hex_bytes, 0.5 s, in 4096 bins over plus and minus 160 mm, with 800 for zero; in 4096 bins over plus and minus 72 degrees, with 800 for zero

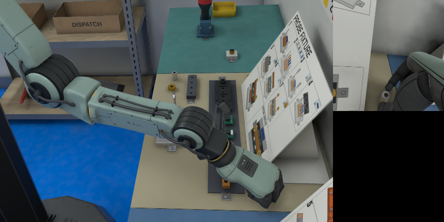R 168 739 612, 17 95 26, 83 0 -55, 15, tips 20 32 148, 20 80 150, 8 53 89, -14 48 80. Camera 771, -5 62 78, 100 8 0

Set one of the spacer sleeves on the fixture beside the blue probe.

800800800800800800F487F6840800807794806800800800800800800
